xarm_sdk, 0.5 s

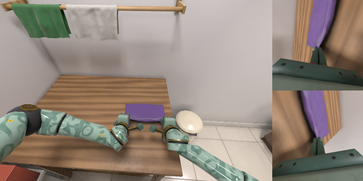R 473 -150 68, 78 4 -63, 63 -3 78, 2. L 486 45 72, 77 -14 -63, -63 3 -78, 2. Base. Head 0 46. Camera 150 0 645, 70 0 -72, 0 -100 0
right.set_servo_cartesian([472.9, -149.6, 67.8, 128.7, -2.9, 90.9])
right.set_gripper_position(17)
left.set_servo_cartesian([485.5, 45.0, 71.7, -128.9, -3.9, -97.5])
left.set_gripper_position(16)
base.move(0.0, 0.0, 0.0)
head.move(-0.1, 45.8)

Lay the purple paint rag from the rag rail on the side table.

right.set_servo_cartesian([445.2, -148.1, 54.3, 128.0, -2.9, 90.9])
right.set_gripper_position(0)
left.set_servo_cartesian([458.0, 47.3, 58.3, -127.7, -3.7, -97.6])
left.set_gripper_position(0)
head.move(-0.1, 45.7)
